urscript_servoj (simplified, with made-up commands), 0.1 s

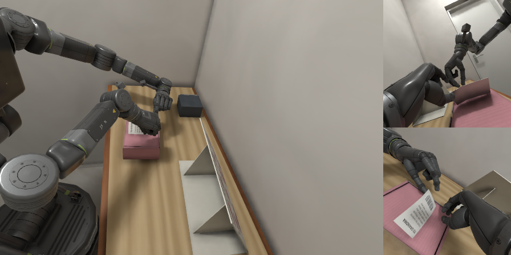R joints 72 2 -82 85 39 -67 66, 489 170 136, -2 18 -98, 92 39 5, 6, tips 15 36 125, 24 57 125, 6 57 125, -10 40 66, -21 39 60. L joints 51 48 -59 51 -14 86 83, 497 256 154, -2 -85 -52, -21 51 -83, 18, tips 15 -23 125, 15 -69 126, 7 -43 73, -10 -40 66, -21 -39 60. Torso joints 291. Base. Camera 604 -432 716, 6 76 -65, 98 8 19
right: servoj([1.2653, 0.0351, -1.4307, 1.4792, 0.6755, -1.1685, 1.1498])
right: rq_move(240)
right: set_thumb([0.015, 0.036, 0.125])
right: set_index([0.024, 0.057, 0.125])
right: set_middle([0.006, 0.057, 0.125])
right: set_ring([-0.010, 0.040, 0.066])
right: set_little([-0.021, 0.039, 0.060])
left: servoj([0.8958, 0.8298, -1.0268, 0.8938, -0.2437, 1.4997, 1.4521])
left: rq_move(207)
left: set_thumb([0.015, -0.023, 0.125])
left: set_index([0.015, -0.069, 0.126])
left: set_middle([0.007, -0.043, 0.073])
left: set_ring([-0.010, -0.040, 0.066])
left: set_little([-0.021, -0.039, 0.060])
set_torso([0.291])
set_base([0.000, 0.000, 0.0000])

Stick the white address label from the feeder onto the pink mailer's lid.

right: rq_move(239)
right: set_thumb([0.015, 0.037, 0.125])
right: set_index([0.023, 0.057, 0.125])
right: set_ring([-0.010, 0.040, 0.067])
left: servoj([0.8897, 0.8181, -1.0283, 0.8481, -0.2463, 1.5331, 1.4321])
left: rq_move(208)
left: set_thumb([0.015, -0.023, 0.124])
set_base([0.000, 0.000, -0.0002])
